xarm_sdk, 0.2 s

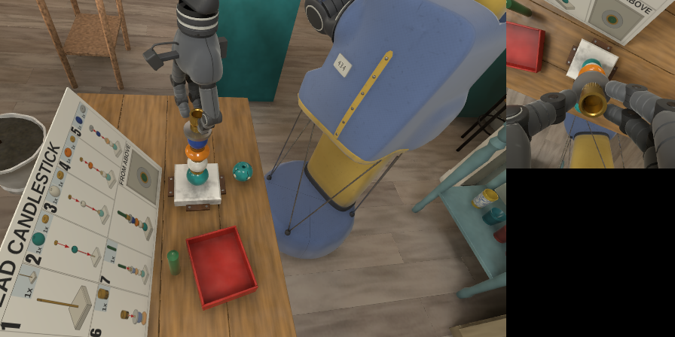R 665 16 259, 0 1 -100, -5 -100 -1, 31, tips 0 -28 177, 15 27 178, -15 26 178. Camera 862 399 663, -44 -44 -79, -82 54 16
arm.set_servo_cartesian([665.3, 15.9, 259.0, -179.7, 0.1, -2.8])
arm.set_gripper_position(175)
arm.move_thumb(0.0, -27.5, 176.8)
arm.move_index(15.2, 26.5, 178.4)
arm.move_middle(-15.2, 26.2, 178.0)

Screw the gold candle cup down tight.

arm.set_servo_cartesian([663.6, 15.8, 259.5, -179.6, 0.1, 24.0])
arm.set_gripper_position(172)
arm.move_thumb(0.0, -27.5, 176.9)
arm.move_index(15.2, 26.1, 178.0)
arm.move_middle(-15.2, 25.8, 177.9)
